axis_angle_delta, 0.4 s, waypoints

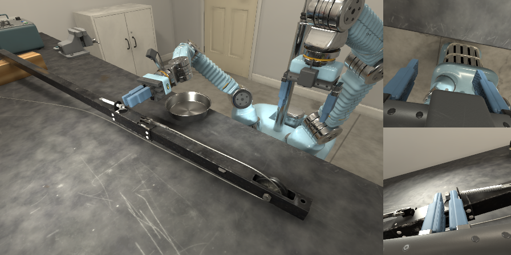R 694 -170 956, 99 10 -7, 10 -99 -10, 13. L 425 203 953, 0 0 -100, 0 -100 0, 94. Camera 944 335 1253, -55 -58 -60, -70 71 -4

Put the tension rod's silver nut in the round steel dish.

right position: 1.3 0.1 -0.2; rotation: -0.65 0.29 0.70 0.2
left position: 0.0 0.0 0.0
